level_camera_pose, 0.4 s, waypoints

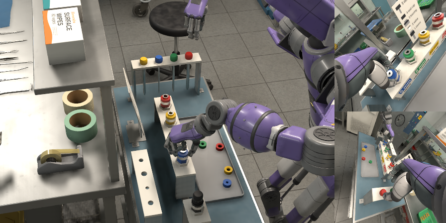R 112 994 1493, -1 100 1, -39 0 -92, 40, tips 15 19 124, 24 74 125, 6 74 126, -9 41 66. L 54 1114 1035, 0 100 1, 98 0 -20, 26, tips 15 -25 124, 23 -66 125, 6 -66 125, -10 -42 56. Base. Camera 1268, 0 68 74, 100 -1 0
R528749623499600501461500408040t500500500i500500500m500500500r500500500 L514778509500600501598500480026t500500500i500500500m500500500r500500500 B500500500

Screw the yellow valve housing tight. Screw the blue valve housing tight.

L514778509500600499581501559012t502490498i500505499m501505498
